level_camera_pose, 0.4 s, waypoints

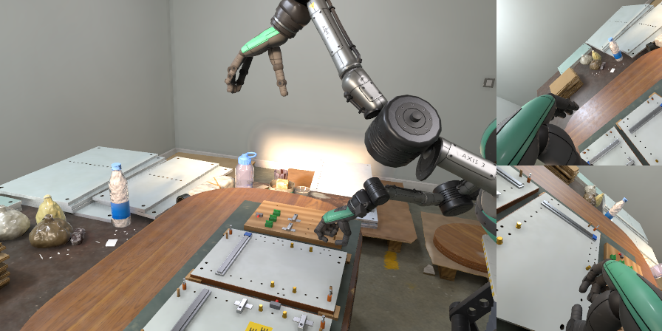R 270 604 1004, -1 100 -1, -89 0 46, 10, tips 18 29 106, 17 65 108, 6 43 74, -10 40 66, -21 39 60. L 28 117 852, 0 100 0, 90 0 -44, 96, tips 15 12 123, 21 -106 124, 4 -106 125, -13 -107 122, -28 -104 102. Base. Camera 884, 1 33 94, 100 -2 0
R567651501499600499411500546010t500500500i500500500m500500500r500500500l500500500 L507529463500600500590500456096t500500500i500500500m500500500r500500500l500500500 B500500500

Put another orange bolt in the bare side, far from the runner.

R570655539500600500428500569010
